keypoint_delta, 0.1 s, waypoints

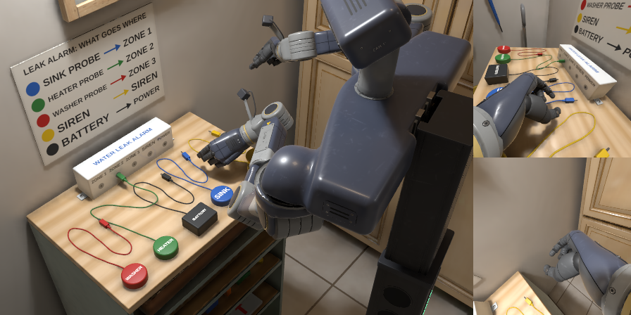R 36 848 1351, -66 72 20, 29 0 96, 12, tips 15 27 124, 15 66 125, 6 44 74, -10 40 66, -22 39 60. L -108 1022 1159, -56 70 43, 67 7 74, 13, tips 15 -27 125, 16 -66 125, 6 -44 74, -10 -40 66, -22 -39 60. Base. Camera 1072, -1 67 74, 100 2 0

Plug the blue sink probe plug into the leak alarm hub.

R500500500498499495501499504t500500500i500501500m500500500r500500500l500500500 L490498491510499510501499506t500500500i500500500m500500500r500500500l500500500 B500500499
